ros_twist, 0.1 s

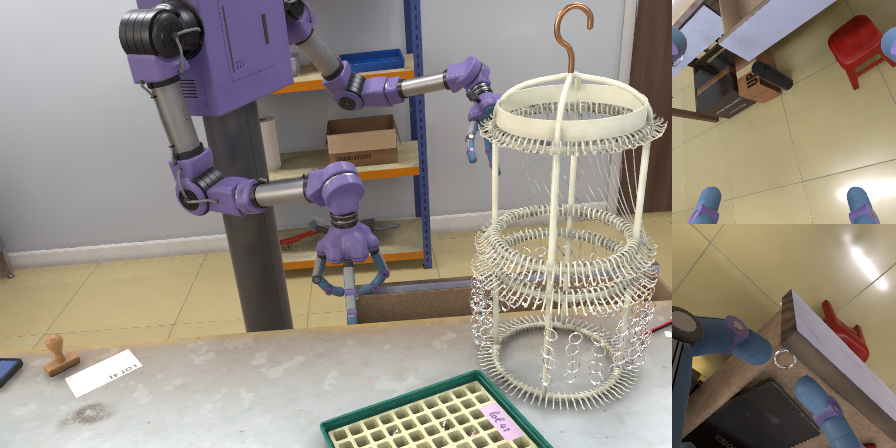R 454 -234 728, 0 0 -100, 89 45 0, 34, tips 0 -27 162, 146 0 157, 0 26 163, -145 0 159. L 668 327 898, 54 -55 -64, -72 -70 -1, 195, tips 0 110 179, 110 0 179, 0 -110 179, -110 0 179. Camera 1049 -1260 1458, -47 78 -42, 88 47 -11

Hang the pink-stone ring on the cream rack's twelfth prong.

right_twist: {linear: {x: -0.005, y: -0.002, z: -0.016}, angular: {x: 0.00, y: 0.00, z: 0.00}}
right_gripper: {position: 0.034}
right_thumb: {thumb_x: 0.000, thumb_y: 0.000, thumb_z: 0.000}
right_index: {index_x: 0.000, index_y: 0.000, index_z: 0.000}
right_middle: {middle_x: 0.000, middle_y: 0.000, middle_z: 0.000}
right_ring: {ring_x: 0.000, ring_y: 0.000, ring_z: 0.000}
left_twist: {linear: {x: 0.000, y: 0.000, z: 0.000}, angular: {x: 0.00, y: 0.00, z: 0.00}}
left_gripper: {position: 0.195}
left_thumb: {thumb_x: 0.000, thumb_y: 0.000, thumb_z: 0.000}
left_index: {index_x: 0.000, index_y: 0.000, index_z: 0.000}
left_middle: {middle_x: 0.000, middle_y: 0.000, middle_z: 0.000}
left_ring: {ring_x: 0.000, ring_y: 0.000, ring_z: 0.000}
